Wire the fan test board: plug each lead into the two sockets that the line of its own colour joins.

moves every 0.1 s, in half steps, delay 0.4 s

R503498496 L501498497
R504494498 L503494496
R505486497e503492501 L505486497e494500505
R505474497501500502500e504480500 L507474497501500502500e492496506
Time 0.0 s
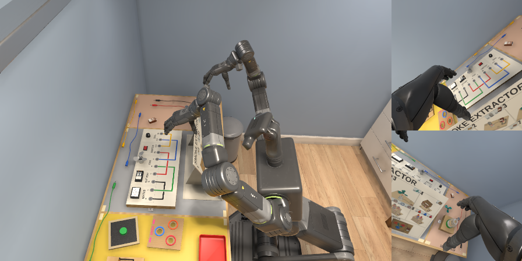C545 R534697528500600500401500513096t515488623i521606624m504606625r487607622l472604602e592709559 L492702455500600500599500487096t515512623i521394624m504394625r487393622l472396602e526680377

R507466497e506472499 L507466497e495486507
R507460497e506466499 L505460497e500478509
R503452496501500502500e504458498 L504452498e503472512
R501446497e498454496 L504446498501500502500e506470513
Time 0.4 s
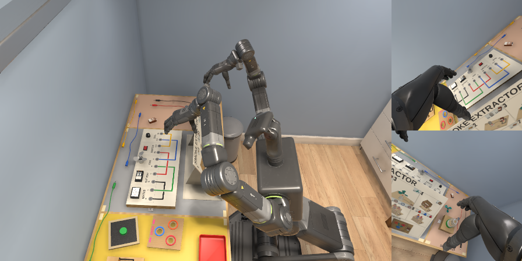C545 R534694528500600500401500513096t515488623i521606624m504606625r487607622l472604602e592707559 L493699455500600500599500487096t515512623i521394624m504394625r487393622l472396602e526679378

R501450497e498458496 L503452496e505470511
R501452497e503458496 L501454497e507468510
R503456496e505460497 L501458497e509468509
R503460496e505462497 L501460497e509470509
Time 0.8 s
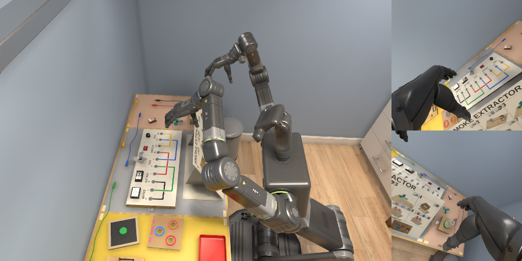C545 R535684528499600500401499513096t515488623i521606624m504606625r487607622l472604602e592698558 L494689455499600500599501487096t515512623i521394624m504394625r487393622l472396602e527673379

R501466497e506468499 L501466497e505472506
R501462497e506464499 L501464497e507470505
R501460497e506462499 L501460497e508468507
R501458497e505460497 L503458496e509466509
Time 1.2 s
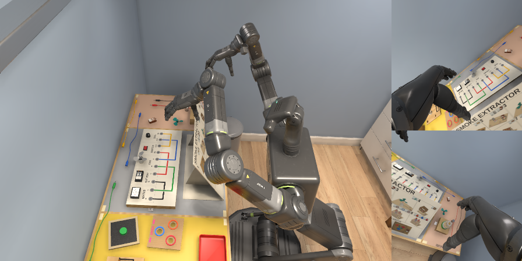C545 R535675528499600500401499513096t515488623i521606624m504606625r487607622l472604602e593689557 L494680455499600500599501487096t515512623i521394624m504394625r487393622l472396602e528666381

R501458497e504462498 L503458496e509468509
R501460497e504462498 L501460497500500500500e507468510
R501462497e506462499 L499462498e506468508
R501458497500500500500e505460497 L499460498e508466507
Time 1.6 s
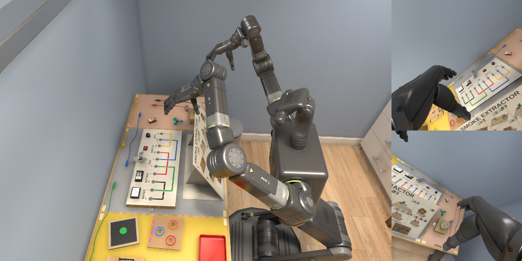C545 R535667528499600500401499513096t515488623i521606624m504606625r487607622l472604602e594680557 L493672455499600500599501487096t515512623i521394624m504394625r487393622l472396602e530659381

R501458497e503462496 L501460497e508468507
R501462497e502466499 L503464496e505470506
R501462497e502464499 L501462497e506468508
R501460497e502464499 L501460497e506468508
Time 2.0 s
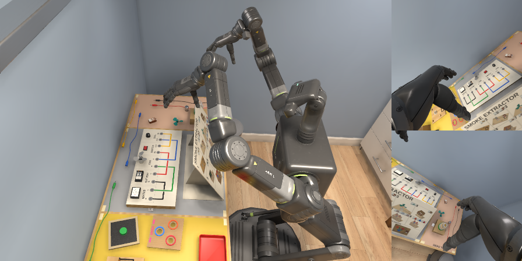C545 R535658528499600500401499513096t515488623i521606624m504606625r487607622l472604602e595672556 L493664455499600500599501487096t515512623i521394624m504394625r487393622l472396602e531652383

R501458497500500500500e501462497 L501460497e505468511
R501462497e501464497 L501462497500500500500e504470509
R501464497e502466499 L501464497e504470507
R501462497e499466498 L500462496e502470508
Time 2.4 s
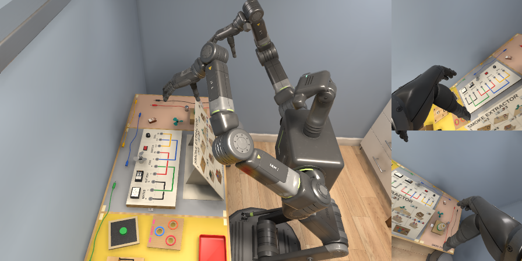C545 R535650528499600500401499513096t515488623i521606624m504606625r487607622l472604602e595664555 L493656455499600500599501487096t515512623i521394624m504394625r487393622l472396602e533646384

R500460496e499464498 L501462497e502470508
R500458496e499462498 L499460498e503468510
R501460497e497464499 L501462497499500498500e501470511
R501458497e497464499 L501460497e499470512
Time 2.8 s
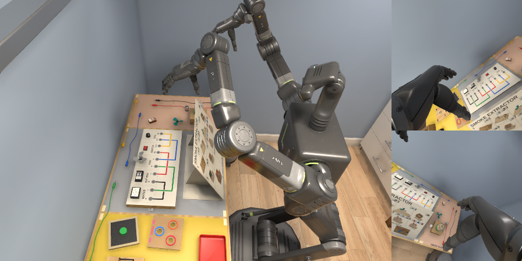C545 R534642528499600500401499513096t515488623i521606624m504606625r487607622l472604602e595656555 L493648455499600500599501487096t515512623i521394624m504394625r487393622l472396602e533639385

R499462498499500498500e498464501 L501462497e497472508
R501468497e502468504 L500470496e494478505
R501476497e504478503 L500478496e495488507
R503486496 L501486497e498498510
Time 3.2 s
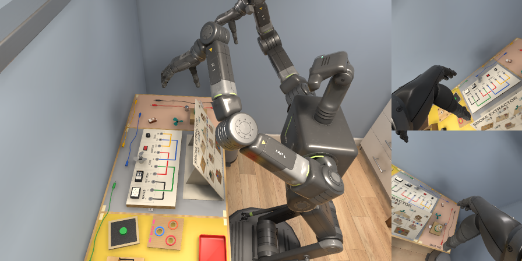C545 R534634528499600500401499513096t515488623i521606624m504606625r487607622l472604602e594648555 L492640456500600500599500487096t515512623i521394624m504394625r487393622l472396602e533633387

R503494496 L504494498e500506509
hold
hold
R503496496
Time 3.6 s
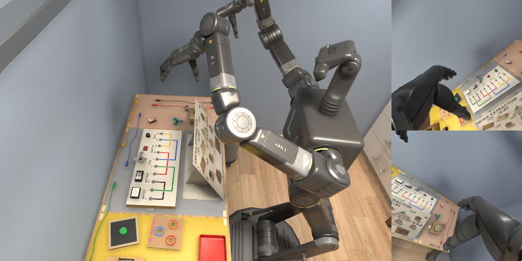C545 R534629528500600499401500513096t515488623i521606624m504606625r487607622l472604602e594643555 L492635455500600500599500487096t515512623i521394624m504394625r487393622l472396602e532630387

hold
B500499501
B501494505
B503486511
B505477518
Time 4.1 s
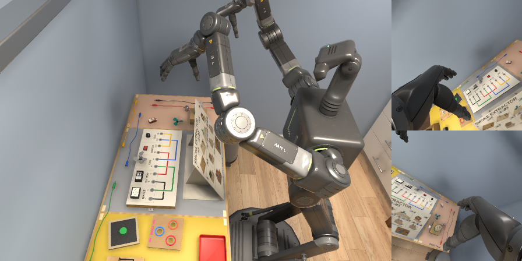C545 R534629528500600499401500513096t515488623i521606624m504606625r487607622l472604602e594642555 L492635456500600500599500487096t515512623i521394624m504394625r487393622l472396602e532630388

R502500508500500500500 B507470524
B509463529
B510458533
R499498498 B511453537
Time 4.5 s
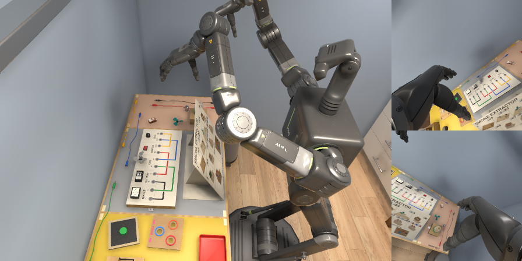C545 R530629530500600500400500510096t515488623i521606624m504606625r487607622l472604602e590643560 L491635456500600500600500490096t515512623i521394624m504394625r487393622l472396602e533630391

B512450540
B513448542
B513447542
B513448541
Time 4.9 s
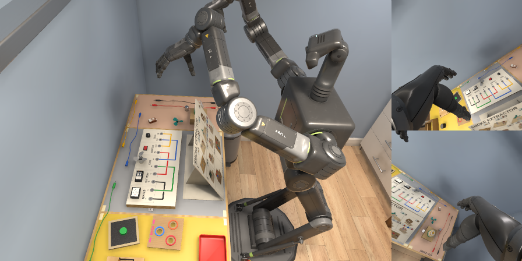C545 R518629541500600500400500500096t515488623i521606624m504606625r487607622l472604602e574643575 L486635464500600500600500500096t515512623i521394624m504394625r487393622l472396602e534630402

B512449541
B511452539
B511455536
B510461531
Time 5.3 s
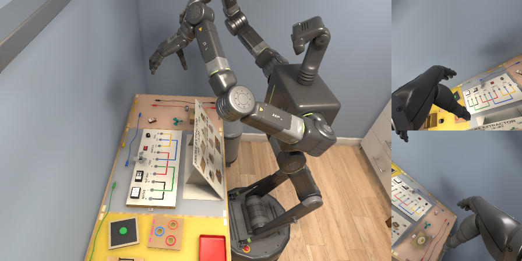C545 R500629552500600500401500487096t515488623i521606624m504606625r487607622l472604602e551642592 L479635471500600500599500513096t515512623i521394624m504394625r487393622l472396602e535630415

B507467526
B505474521
B504482515
B502490508
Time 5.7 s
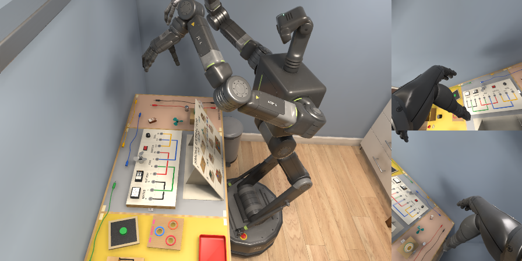C545 R484629559500600500403500476096t515488623i521606624m504606625r487607622l472604602e531642604 L472635476500600500597500524096t515512623i521394624m504394625r487393622l472396602e534630426

hold
hold
hold
hold
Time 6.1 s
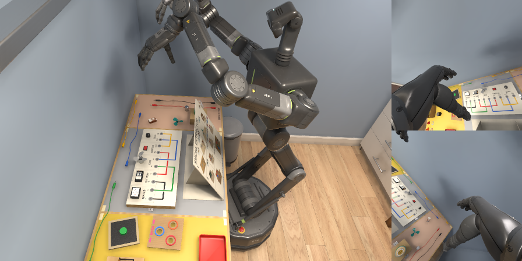C545 R477629561500600500404500471096t515488623i521606624m504606625r487607622l472604602e521642609 L469635477500600500596500528096t515512623i521394624m504394625r487393622l472396602e533630431

hold
L500498502 E499501
E493517
E481545
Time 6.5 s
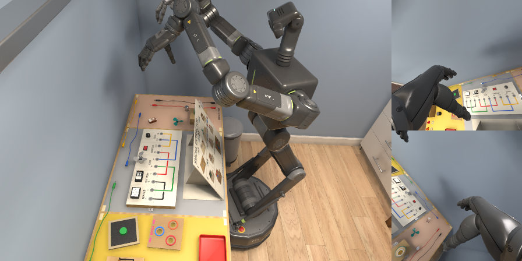C545 R478629560500600500404500471096t515488623i521606624m504606625r487607622l472604602e522642609 L469635476500600500596500528096t515512623i521394624m504394625r487393622l472396602e533630431

E468578
R506496496 E459599
E457603
E464585
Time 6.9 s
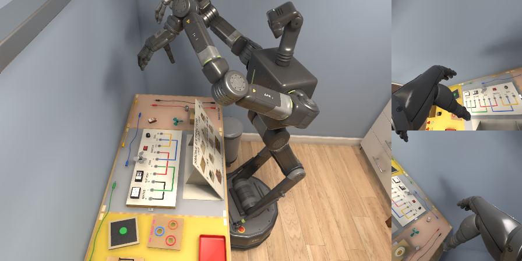C545 R477629561500600500404500472096t515488623i521606624m504606625r487607622l472604602e522642609 L469635477500600500596500528096t515512623i521394624m504394625r487393622l472396602e533630431

E478552
hold
hold
hold
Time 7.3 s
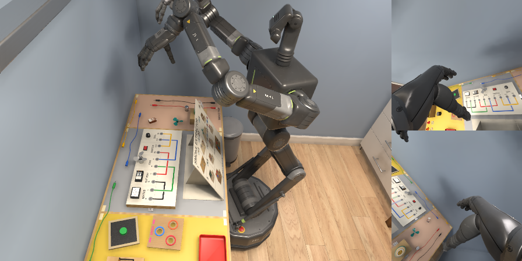C545 R477629560500600500404500472096t515488623i521606624m504606625r487607622l472604602e522642609 L469635477500600500596500528096t515512623i521394624m504394625r487393622l472396602e533630432

hold
hold
L504498499
hold
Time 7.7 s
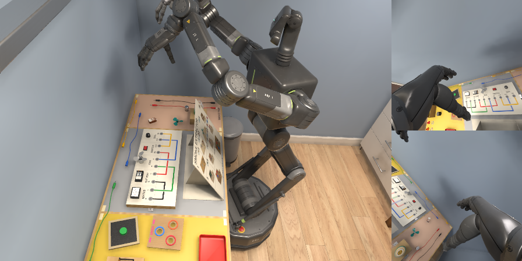C545 R477629560500600500404500472096t515488623i521606624m504606625r487607622l472604602e522642609 L469635477500600500596500528096t515512623i521394624m504394625r487393622l472396602e533630431

Ri499500500m500491500r500498500
Ri497500500m500470494r500475500l501490505
Ri495500500m501447474r501445484l504460505
Ri495500500m502448453r502440459l507438484
Rm502468456r503460446l506447457
Rr501486460l503474455
Rm501499492r501498482l500496472
Rm500500498r500500495l500500493
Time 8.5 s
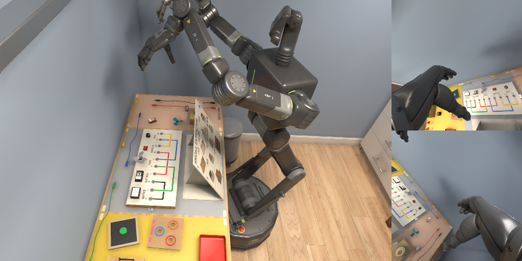C545 R477629560500600500404500472081t515488623i517605624m505563611r488566616l474579610e522642609 L469635477500600500596500528096t515512623i521394624m504394625r487393622l472396602e533630431

Rl501500498
Rl501500498
hold
hold
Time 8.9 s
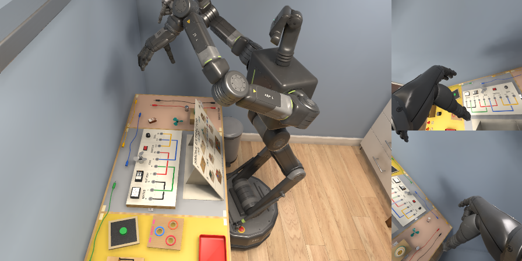C545 R477629560500600500404500472072t515488623i515605624m506544575r490540567l478539562e522642609 L469635477500600500596500528096t515512623i521394624m504394625r487393622l472396602e533630431

R504498493498500499500
R504502486495498497500
R504508478490496495500
R506512471485496492500
R510514462478496490500e502512506
R513518452473496485500e507512510
